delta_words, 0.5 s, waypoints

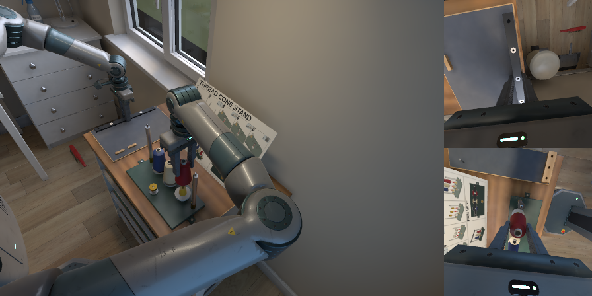R -46 612 484, 0 100 1, -73 0 -68, 45. L -357 777 891, 0 100 0, -68 0 73, 22. Base. Camera 798, 9 72 69, 99 -13 0

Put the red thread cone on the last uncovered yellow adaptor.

R down 77 close 10 L right 0 tipaway 0 close 22 B500500500
